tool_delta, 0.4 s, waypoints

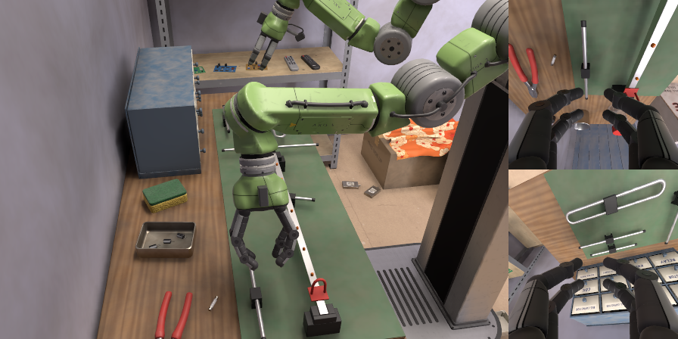R 9 484 1236, -42 91 6, -14 0 -99, 29, tips 18 -23 146, 18 22 146, -18 23 146, -18 -23 146. L 15 557 514, 7 91 -42, 99 -1 15, 29, tips 18 23 147, 18 -22 147, -18 -22 147, -18 23 146. Base. Camera 683, 0 58 81, 100 1 0

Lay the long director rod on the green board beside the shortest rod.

R501500499500500500501t500499501i500501501m500501501r500499501 L507482539502500500501t500500500i500500500m500500500r500500500 B500500500
